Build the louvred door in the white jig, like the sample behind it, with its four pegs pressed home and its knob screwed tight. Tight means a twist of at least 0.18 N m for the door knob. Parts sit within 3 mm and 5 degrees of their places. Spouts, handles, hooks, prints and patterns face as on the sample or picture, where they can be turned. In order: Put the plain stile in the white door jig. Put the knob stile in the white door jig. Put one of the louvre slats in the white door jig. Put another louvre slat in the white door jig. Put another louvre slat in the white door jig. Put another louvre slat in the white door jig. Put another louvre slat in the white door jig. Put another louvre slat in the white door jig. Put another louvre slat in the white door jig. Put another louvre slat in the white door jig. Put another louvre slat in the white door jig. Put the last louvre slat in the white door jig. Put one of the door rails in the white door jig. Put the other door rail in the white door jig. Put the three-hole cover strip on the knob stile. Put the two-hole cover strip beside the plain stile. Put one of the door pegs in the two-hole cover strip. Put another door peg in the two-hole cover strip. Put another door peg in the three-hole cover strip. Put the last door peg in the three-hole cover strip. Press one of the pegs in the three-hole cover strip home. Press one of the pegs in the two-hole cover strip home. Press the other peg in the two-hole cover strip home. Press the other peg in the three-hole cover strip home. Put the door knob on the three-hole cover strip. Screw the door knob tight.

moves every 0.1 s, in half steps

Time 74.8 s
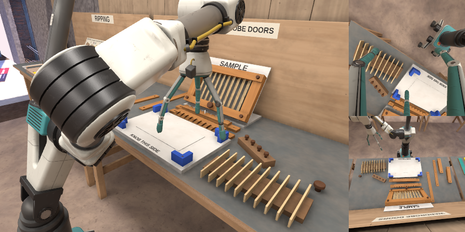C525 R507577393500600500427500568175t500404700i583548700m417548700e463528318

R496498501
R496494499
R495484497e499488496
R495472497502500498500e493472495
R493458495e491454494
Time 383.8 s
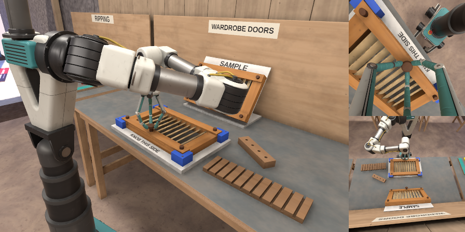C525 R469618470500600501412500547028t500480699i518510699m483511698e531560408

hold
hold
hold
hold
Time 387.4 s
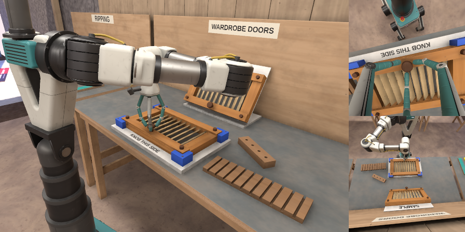C525 R469618470500600500498500600040t500474700i523513699m477513700e534547410

R498496500500398500500
R498498500500442500500
hold
hold
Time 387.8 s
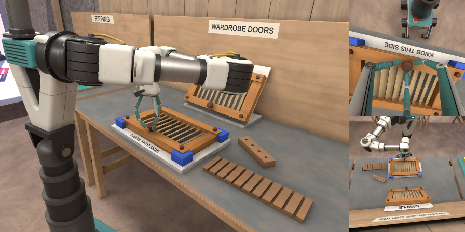C525 R469618470499600500455500589040t500474700i523513699m477513700e534546410

hold
hold
R496498499500504498500t500506500i496497500m505498500
R496498499500508498500i491495500
R496498499500516500500t500506500i496498500m505497500
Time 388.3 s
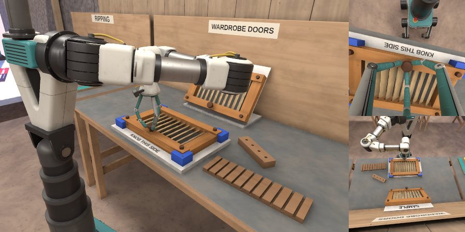C525 R469618470500600500457500590031t500479700i519510700m481511700e534546410

R498498500500526500500t500501500m505497500
R498498498500550500500t500505498i496498498m505497498
R498498498500576500500t500509497i489494496m510494496
R496498499500604500500
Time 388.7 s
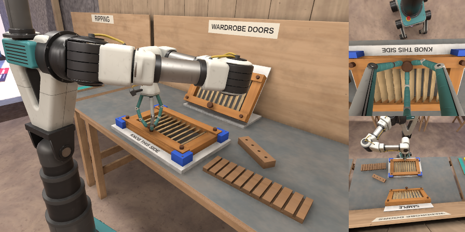C525 R469618470500600500485500599028t500480699i519510699m483511699e534546410

R496496501500626500500m509493497
R496496501500638500500e500506492
R496496501500646500500
R496496501500648500500
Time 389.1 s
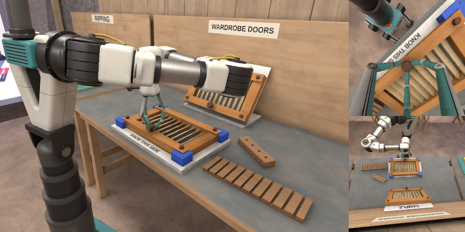C525 R469618470500600500558500582028t500480699i518510699m483511699e534548410

R498498498500648500500
R498498498500648500500
R498496498500648500500
R498496498500648500500e500506490
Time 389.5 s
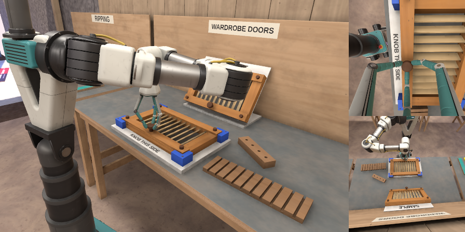C525 R469618470499600500599501513028t500480699i519510699m483510699e533550409

R498496498500648500500
R498496500500648498500
R498496500500648498500
R498496500500648500500
